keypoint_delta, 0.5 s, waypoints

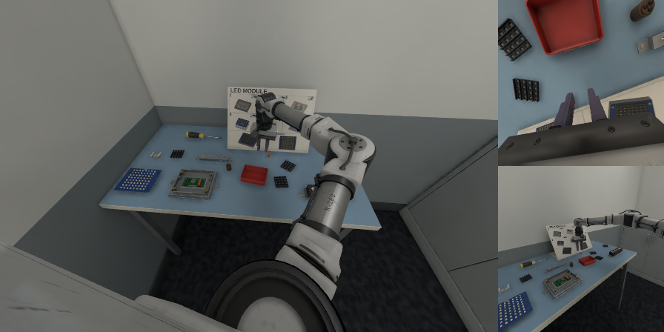R 64 511 601, 0 100 0, -96 0 28, 26. Base. Camera 579, 0 72 69, 100 0 0

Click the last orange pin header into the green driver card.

R540534525504501496496501502 B500500500
